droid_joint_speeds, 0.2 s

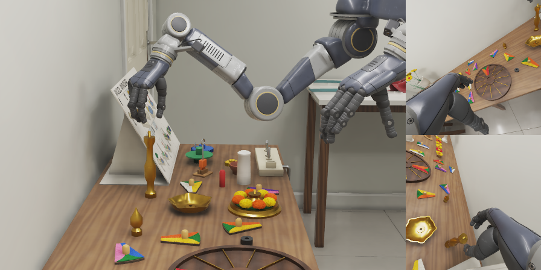R joints -6 60 13 68 14 -100 -38, 631 -131 997, 0 0 -100, 75 66 0, 46, tips 15 16 124, 23 77 126, 6 77 125, -10 40 66, -21 39 60. L joints -79 -66 139 123 86 -107 9, 304 394 1072, 0 0 -100, -100 0 0, 96, tips 15 12 123, 21 -106 124, 4 -106 125, -13 -107 122, -28 -104 102. Torso joints 555. Base. Camera 716 1360 1330, -14 -96 -25, -99 14 0

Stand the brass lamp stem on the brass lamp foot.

[0.00, -0.03, 0.00, 0.00, 0.00, 0.03, -0.01, 0.52, 0.000, 0.000, 0.000, 0.000, 0.000, 0.000, 0.000, 0.000, 0.000, 0.000, 0.000, 0.000, 0.000, 0.000, 0.000, 0.00, 0.00, 0.00, 0.00, 0.00, 0.00, 0.00, 0.00, 0.000, 0.000, 0.000, 0.000, 0.000, 0.000, 0.000, 0.000, 0.000, 0.000, 0.000, 0.000, 0.000, 0.000, 0.000, 0.000, 0.000, 0.000, 0.00]
